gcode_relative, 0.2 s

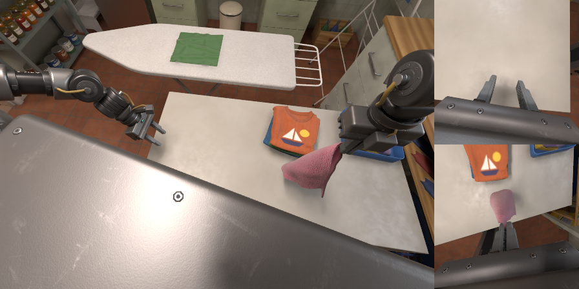R 384 -192 1141, 1 -7 -100, 16 -98 7, 3. L 348 354 889, 7 -50 -87, -99 -15 0, 43. Base. Camera 108 22 1530, 41 16 -90, 36 -93 0

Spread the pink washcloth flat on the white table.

T1 G91 G1 X-3.6 Y34.1 Z0.5 A-0.6 B0.0 C0.0 S0.0
